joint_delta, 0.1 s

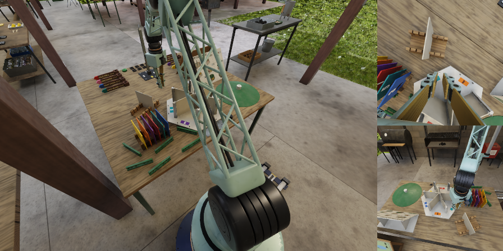R joints 16 52 74 -1 54 -42, 939 -260 236, -1 -1 -100, 44 -90 1, 18. Torso joints 160. Base. Camera 42 162 848, 53 -40 -74, -61 -80 0

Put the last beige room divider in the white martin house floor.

R472516473506509540500
